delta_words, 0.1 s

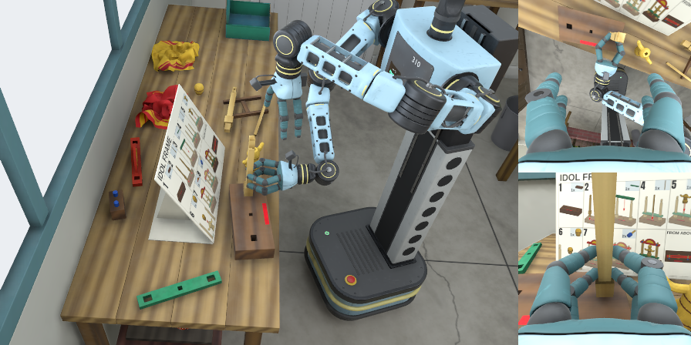R 47 986 948, -99 7 -8, -8 0 100, 13, tips 19 -15 130, 19 15 131, -19 15 131, -19 -15 131. L 112 751 940, 0 100 0, -30 0 95, 112, tips 19 66 131, 19 -66 131, -19 -66 131, -19 66 131. Base. Camera 1098, 5 71 70, 100 -7 0

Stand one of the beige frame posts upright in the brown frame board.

R left 1 down 9 away 2 tipright 1 open 3t500497500i500503500m500503500r500497500 L left 2 down 1 tipaway 0
